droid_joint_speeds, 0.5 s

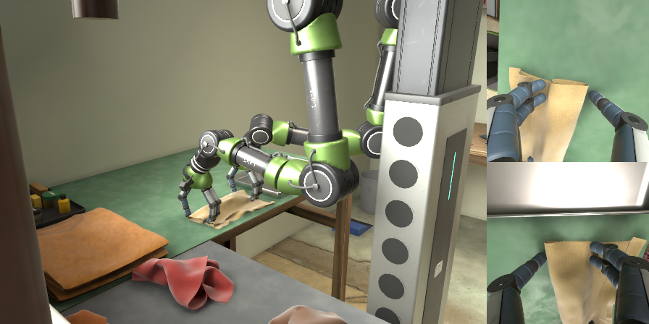R joints -42 0 101 -24 -69 -142, 434 40 17, 0 0 -100, -100 -10 0, 65, tips 0 -41 145, 12 41 146, -12 40 146. L joints 2 -18 118 -9 -62 -166, 414 250 17, 0 0 -100, 97 26 0, 64, tips 0 40 145, 12 -41 146, -12 -41 146. Torso joints 602. Base. Camera -468 974 534, 66 -69 -30, -72 -69 -1

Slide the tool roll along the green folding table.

[0.00, 0.00, 0.00, 0.00, 0.00, 0.00, 0.62, 0.000, 0.012, 0.000, 0.000, -0.011, 0.000, 0.000, -0.011, 0.000, 0.00, 0.00, 0.00, 0.00, 0.00, 0.00, 0.63, 0.000, -0.014, 0.000, 0.000, 0.011, 0.000, 0.000, 0.011, 0.000, 0.000, 0.000, 0.000, 0.000]
